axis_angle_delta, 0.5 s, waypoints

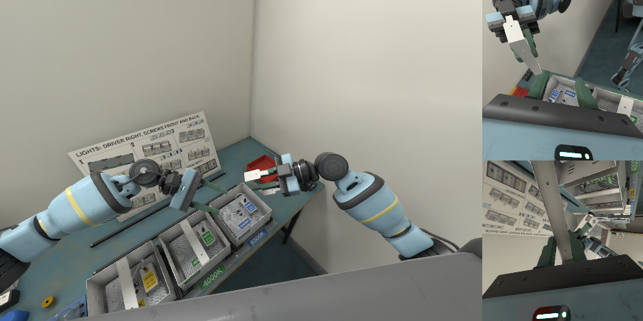R 421 -99 263, 20 89 -41, -94 6 -34, 26. L 388 14 235, -24 -87 -43, -65 47 -59, 50. Base. Head -8 42. Camera 110 -12 639, 74 -10 -67, -14 -99 0

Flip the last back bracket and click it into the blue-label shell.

right position: -3.8 6.2 1.0; rotation: 0.84 -0.42 0.33 26.4; gripper: 0.0
left position: 1.4 1.3 1.3; rotation: -0.76 0.50 0.41 30.1
base: 0.0 0.0 0.0
head: -0.1 -0.1
